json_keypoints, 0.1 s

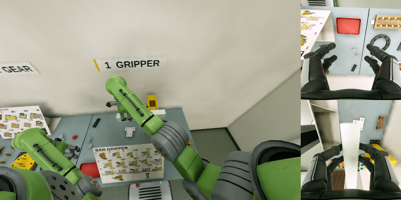R 463 103 1141, 1 -3 -100, 100 2 1, 30, tips 18 -23 146, 18 23 146, -18 23 146, -18 -23 146. L 298 458 1026, 0 0 -100, 0 100 0, 76, tips 18 46 147, 18 -46 146, -18 -46 146, -18 46 146. Base. Camera 111 -5 1684, 65 -6 -76, -9 -100 0
{"right": {"points": [461.9, 106.8, 1261.3, 438.0, 102.7, 1141.2, 487.8, 103.8, 1141.6], "thumb": [18.0, -22.5, 145.9], "index": [18.4, 23.4, 145.7], "middle": [-18.4, 23.1, 146.1], "ring": [-18.4, -23.0, 145.8]}, "left": {"points": [298.4, 458.2, 1146.1, 298.6, 506.2, 1026.1, 298.4, 410.2, 1026.1], "thumb": [18.3, 46.3, 146.7], "index": [18.4, -45.7, 146.3], "middle": [-18.4, -45.9, 146.3], "ring": [-18.4, 46.3, 146.3]}, "base": [0.0, 0.0, 0.000]}

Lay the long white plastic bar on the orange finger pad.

{"right": {"points": [460.9, 107.1, 1263.2, 444.6, 101.7, 1143.2, 479.5, 102.4, 1143.5], "thumb": [18.6, 8.6, 130.9], "index": [19.4, -19.5, 121.8], "middle": [-17.4, -21.0, 120.1], "ring": [-17.4, 19.8, 120.8]}, "left": {"points": [297.7, 457.2, 1147.0, 298.1, 505.6, 1027.1, 297.9, 409.4, 1026.9], "thumb": [18.3, 46.2, 146.7], "index": [18.4, -46.0, 146.3], "middle": [-18.4, -45.4, 146.1], "ring": [-18.4, 46.1, 145.8]}, "base": [-22.8, -41.9, -0.002]}
